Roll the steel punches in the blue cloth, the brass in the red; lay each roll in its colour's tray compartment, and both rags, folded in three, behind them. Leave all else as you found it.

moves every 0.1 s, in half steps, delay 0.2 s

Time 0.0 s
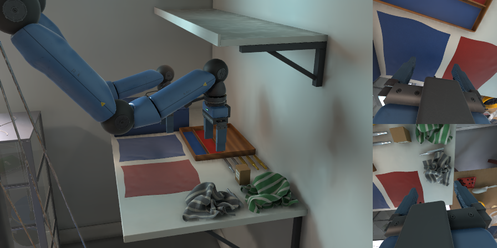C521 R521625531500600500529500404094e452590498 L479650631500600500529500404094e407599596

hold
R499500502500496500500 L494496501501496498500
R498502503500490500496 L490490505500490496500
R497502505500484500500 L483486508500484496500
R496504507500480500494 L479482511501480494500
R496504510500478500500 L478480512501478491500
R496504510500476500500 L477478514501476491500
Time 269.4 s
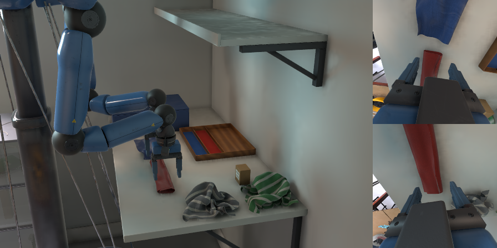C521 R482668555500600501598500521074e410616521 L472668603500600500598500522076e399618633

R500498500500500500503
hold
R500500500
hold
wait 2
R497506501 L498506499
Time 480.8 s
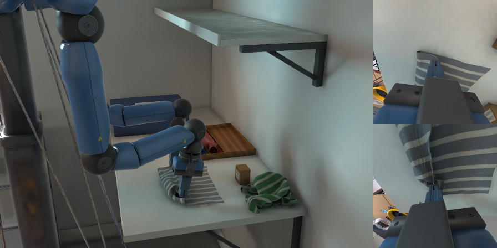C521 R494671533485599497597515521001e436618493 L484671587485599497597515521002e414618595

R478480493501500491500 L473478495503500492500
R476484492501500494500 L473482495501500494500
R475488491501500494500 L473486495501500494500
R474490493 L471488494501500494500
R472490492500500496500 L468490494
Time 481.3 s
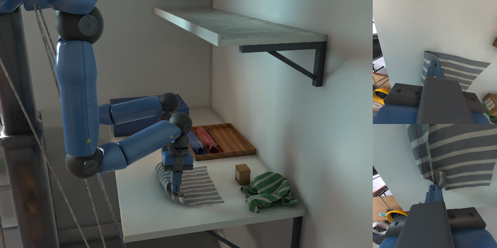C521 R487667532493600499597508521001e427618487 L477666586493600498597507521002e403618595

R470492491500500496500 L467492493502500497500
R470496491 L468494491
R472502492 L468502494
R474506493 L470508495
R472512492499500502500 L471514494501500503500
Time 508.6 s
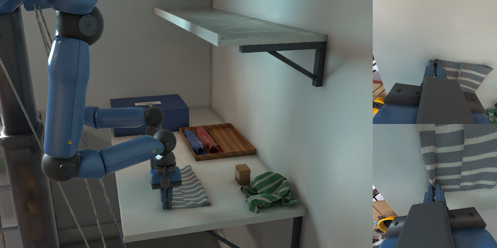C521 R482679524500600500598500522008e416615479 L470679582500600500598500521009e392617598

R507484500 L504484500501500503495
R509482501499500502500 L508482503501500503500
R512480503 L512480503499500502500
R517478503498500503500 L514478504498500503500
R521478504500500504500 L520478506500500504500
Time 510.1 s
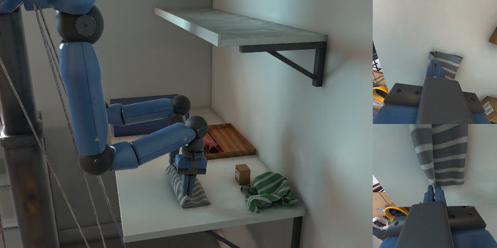C521 R500670528484599496596517521008e440618495 L487669586483599497596517521003e419617594

R521514504497500508500 L518516504499500509500
R518516504497500508500 L518516504499500509500
R515514502499500506500 L514514504499500506500
R511510502500500504500 L511510502500500504500
R504506500 L506504501
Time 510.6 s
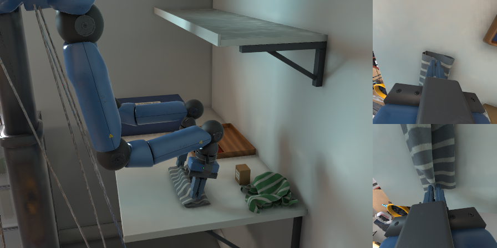C521 R506673529475597494594526521008e449617499 L494673587475597495594526521003e429615594

hold
hold
hold
L498500499499500502500
R502500501 L500502500
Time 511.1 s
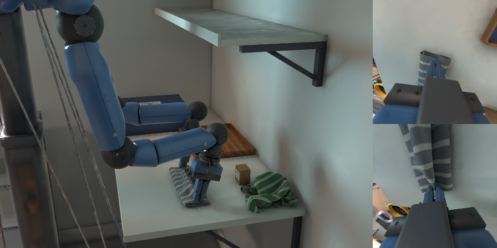C521 R507675529473596494594527521008e450617499 L495674588474596495594527521003e430614594

R504502500 L506502501
R506502501 L506502501500500500510
R506500501499500502500 L506500501500500500506
R504498500499500502506 L506498501500500500512
R504498500 L506498501499500502500
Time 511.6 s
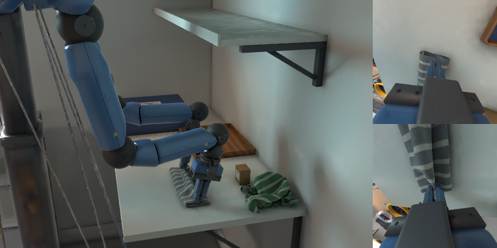C521 R508675530473596494594528521008e452616500 L496675588473596494594528520003e432614594

R506500501499500502514 L506500501499500502509
R509500501 L506500501501500503500
R511498502 L510498504
R514496504 L514496504501500498500
R518494504502500497500 L517494503500500496500
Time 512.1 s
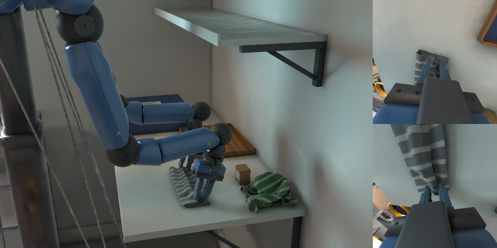C521 R510675530472596493593529521022e454616501 L497675588471596494593529520022e435613594

R518490504501500494500 L520490503500500496500
R517486503503500492505 L518486504501500491505
R517480503503500488500 L517480503501500487500
R512474503503500483511 L512474503503500483511
R508470503504500482500 L509470501504500482500
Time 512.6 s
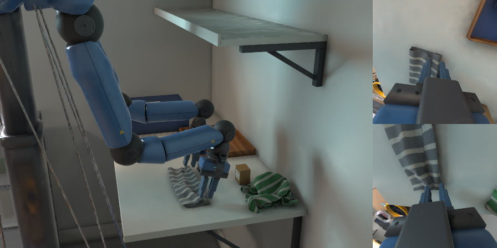C521 R516672531478597495595523521027e455615501 L503672590478597495595522521022e435612595

R502472501504500482506 L500472500504500482506
R492476497502500485500 L491476499505500484500
R482480496503500488505 L483480497503500488505
R475482494503500488500 L475482494502500489500
R473484495502500489506 L471484494502500489506
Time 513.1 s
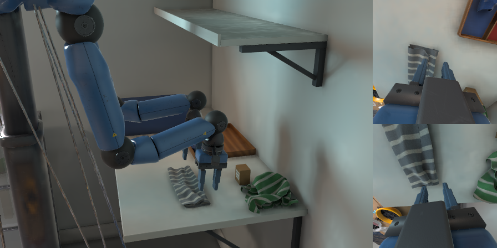C521 R515665531493600499597507522044e447617498 L502664589494600499597506521044e426615594

R474486496501500491500 L474486496503500492500
R482490496 L483490497500500496500
R494496499501500498500
R500500500 L498500499500500500500
hold
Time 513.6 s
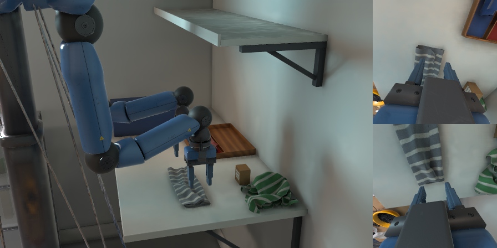C521 R509661530500600500598500522050e439618495 L497661588500600500598500521050e418617594

hold
R489506503500500500496 L491508492501500498496
R475514506501500498493 L481514486501500498493
R467520508500500496500 L472518480500500496500
R462522507500500496489 L469522478500500496496
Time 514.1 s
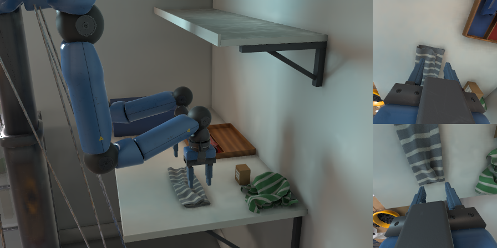C521 R508663530500600500598500522050e437618493 L495663587501600500598499521050e416617594

R461524509500500496500 L468524475500500496500
R464524508502500497497 L470524476500500496496
R470524507502500497500 L474526481
R478526505 L481526486501500498500
R489526503 L491526492
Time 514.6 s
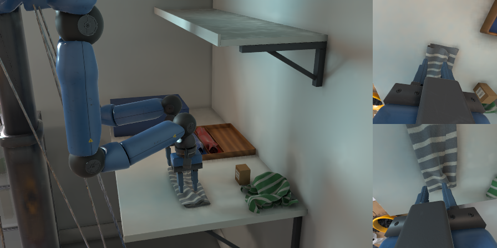C521 R497670533505600501597495522036e428618488 L487670581505600501598495521036e406618595

R496526500 L497526498
R500526500 L500526500
R500526500 L500526500
R500522500 L500522500
R500516500 L500516500
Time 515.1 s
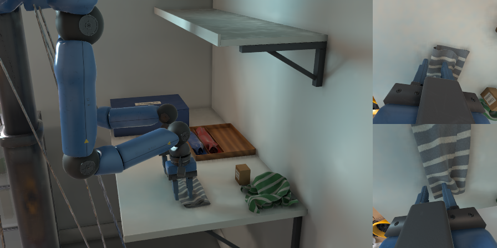C521 R496677533505600501597495522036e427618487 L485677580505600501598495521036e404618595

R500508500 L500508500
hold
hold
R500504500500500500500
R500504500500500500495 L500502500500500500495
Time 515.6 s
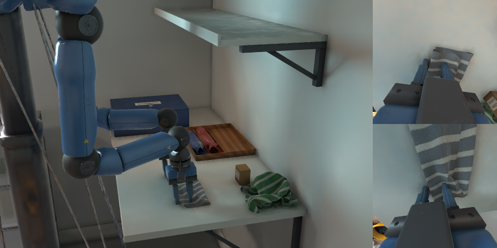C521 R496679533505600501597494522036e427618487 L485679580505600501598495521035e404618595

R502502501 L502502501
R506502501499500502490 L504502500500500500490
R508502503 L506502501
R506502501500500500490 L506504501499500502494
R504504500500500500493 L508502503
R506504501500500500491 L506502501500500500495
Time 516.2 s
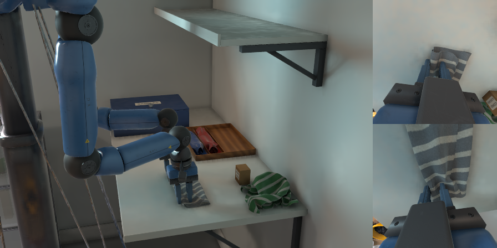C521 R497679534506600501597494522022e428618488 L487679580506600501597494522020e405618595

R506504501 L506504501
R506504501501500503496 L508504503500500500494
R507504500 L508504503
R509504501500500500494 L508504503499500502494
R509504501 L508504503
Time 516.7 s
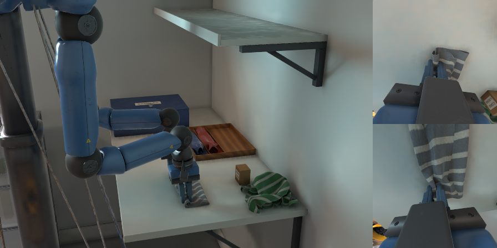C521 R498679534505600501597495522012e430618489 L488679580506600501597494522012e406618595

R507504500 L508506503
R504504500 L503506502502500501500
L502506501
hold
hold
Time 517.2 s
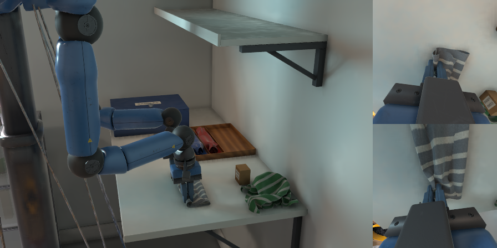C521 R500679534506600501597494522009e430618489 L489679580505600501598494521011e408618595

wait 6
R503498499 L503498502500500500500
R504492500501500498500 L503492502499500497500
R506484501500500496495 L506486501500500496500
R504480500500500496500 L506480501
R504476500500500496500 L506474501500500496500
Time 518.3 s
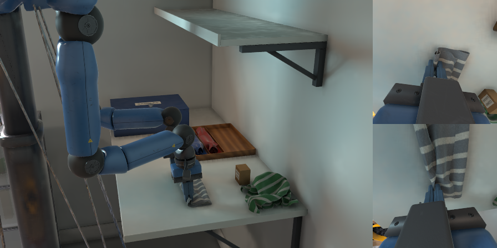C521 R501676534508600501597492522003e430618489 L490676581507600501597492521010e407618595

R504474500501500494500 L506474501501500494500
R506474501501500494500 L508474503503500492500
R511472502501500494500 L511472502503500492500
R514470504501500491500 L512470503503500492500
R515470502502500489500 L515468502502500489500
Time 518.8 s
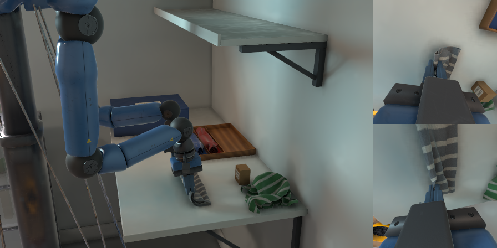C521 R502670535513599503597487522003e429618488 L492670581513599503597487521010e406618595

R515468502503500488500 L515468502503500488500
R515466502503500488500 L517466503503500488500
R516466505503500488500 L517464503503500488500
R518464504504500486500 L518464504503500488500
R521462504503500483500 L520464506504500486500
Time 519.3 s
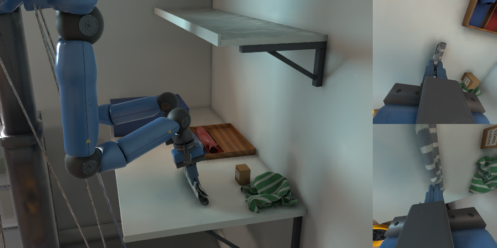C521 R507661536523597505595476521003e428618488 L497661582524597505595476521010e406618595

R523460505503500483500 L523460505504500482500
R525458506504500482500 L525456506503500480500
R525456506504500482500 L525456506504500482500
R521462504503500483500 L521464504503500483500
R517472503501500487500 L517472503503500488500
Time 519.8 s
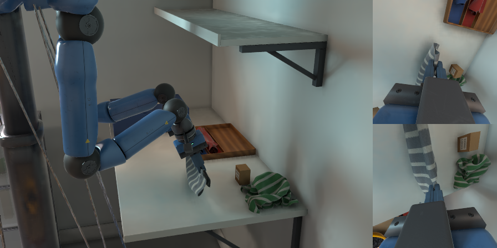C521 R514649537540591509589459520003e428618487 L504648583540591509589459519010e405618595

R511484502 L510486504501500494500
R504494500501502498500 L504494500
R500500500
R498502499501500498500
hold
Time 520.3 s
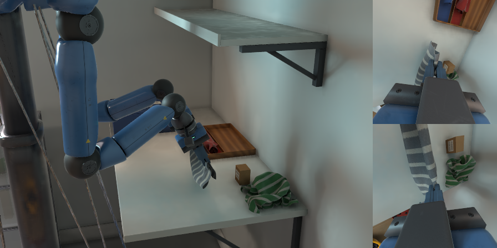C521 R516646537544589510587455519003e428618487 L505646584544589510587455519010e405618595

hold
hold
hold
hold
hold
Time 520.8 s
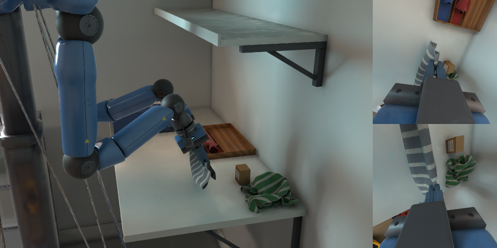C521 R515646537545589510587454519003e427618487 L505646584544589510587455519010e405618595

hold
hold
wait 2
B501508500
B501522499
R500498504 B501533499
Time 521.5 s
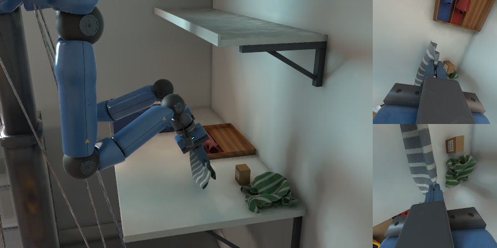C521 R515646538545589510587454519003e427618488 L505646584544589510587455519010e405618596

B501536500
B502528501
B501514500
hold
B500498500
